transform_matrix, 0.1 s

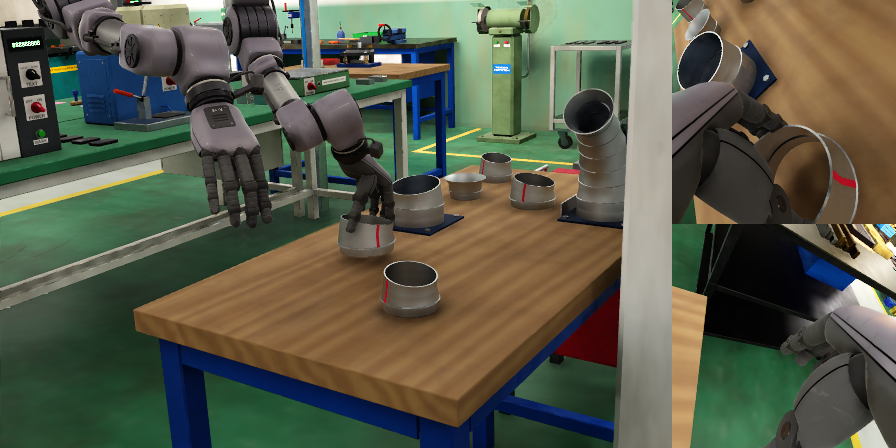R 623 0 215, 0 0 -100, 100 0 0, 96, tips 15 -12 123, 26 105 124, 5 106 125, -16 106 122, -40 102 103. L 345 322 72, 0 -17 -99, 45 -88 15, 94, tips 15 6 125, 26 -102 126, 5 -102 125, -15 -98 122, -38 -95 107. Base. Camera 1634 -311 485, -88 39 -28, 42 91 -5
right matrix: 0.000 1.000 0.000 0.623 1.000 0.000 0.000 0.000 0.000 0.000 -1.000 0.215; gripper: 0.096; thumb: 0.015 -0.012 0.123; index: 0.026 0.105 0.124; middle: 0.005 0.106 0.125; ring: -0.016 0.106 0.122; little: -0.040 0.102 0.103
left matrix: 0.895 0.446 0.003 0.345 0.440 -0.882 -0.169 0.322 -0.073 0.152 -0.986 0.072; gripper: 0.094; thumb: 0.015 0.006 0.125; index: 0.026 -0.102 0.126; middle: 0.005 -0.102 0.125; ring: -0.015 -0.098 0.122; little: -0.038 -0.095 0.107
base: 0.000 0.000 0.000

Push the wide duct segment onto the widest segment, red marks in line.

right matrix: 0.000 1.000 0.000 0.623 1.000 0.000 0.000 0.001 0.000 0.000 -1.000 0.215
left matrix: 0.984 0.175 -0.028 0.330 0.170 -0.979 -0.116 0.334 -0.047 0.109 -0.993 0.101; gripper: 0.078; thumb: 0.016 -0.029 0.127; index: 0.025 -0.083 0.129; middle: 0.005 -0.086 0.125; ring: -0.016 -0.095 0.123
